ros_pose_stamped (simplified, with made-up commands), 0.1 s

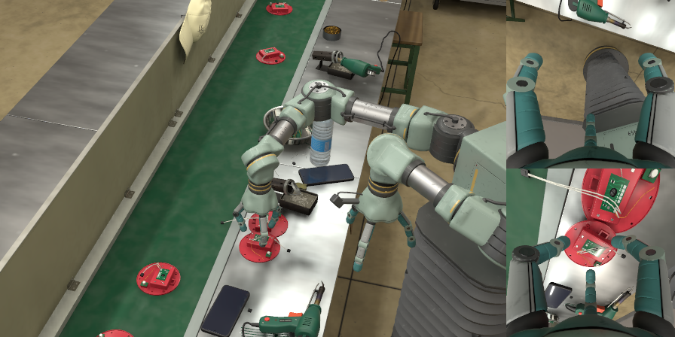R 482 -412 52, 0 2 -100, -66 75 2, 71, tips 0 -43 146, 37 22 147, -38 22 147. L 427 -37 309, 0 0 -100, 0 -100 0, 142, tips 0 82 147, 71 -41 147, -71 -41 147. Camera 1230 785 1402, -40 -67 -63, -86 50 2
right_pose: {position: {x: 0.4823, y: -0.4117, z: 0.0524}, orientation: {x: -0.350, y: 0.937, z: 0.011, w: 0.002}}
right_gripper: {position: 0.0705}
right_thumb: {thumb_x: 0.0000, thumb_y: -0.0425, thumb_z: 0.1463}
right_index: {index_x: 0.0373, index_y: 0.0218, index_z: 0.1468}
right_middle: {middle_x: -0.0381, middle_y: 0.0221, middle_z: 0.1466}
left_pose: {position: {x: 0.4267, y: -0.0370, z: 0.3092}, orientation: {x: -1.000, y: -0.001, z: 0.001, w: 0.001}}
left_gripper: {position: 0.1421}
left_thumb: {thumb_x: 0.0000, thumb_y: 0.0820, thumb_z: 0.1466}
left_index: {index_x: 0.0711, index_y: -0.0410, index_z: 0.1465}
left_middle: {middle_x: -0.0711, middle_y: -0.0410, middle_z: 0.1465}

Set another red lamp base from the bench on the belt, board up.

right_pose: {position: {x: 0.4817, y: -0.4115, z: 0.0296}, orientation: {x: -0.350, y: 0.937, z: 0.010, w: 0.003}}
right_gripper: {position: 0.0620}
right_thumb: {thumb_x: 0.0000, thumb_y: -0.0387, thumb_z: 0.1463}
right_index: {index_x: 0.0333, index_y: 0.0188, index_z: 0.1468}
right_middle: {middle_x: -0.0342, middle_y: 0.0191, middle_z: 0.1466}
left_pose: {position: {x: 0.4267, y: -0.0371, z: 0.3092}, orientation: {x: -1.000, y: -0.001, z: 0.000, w: 0.000}}
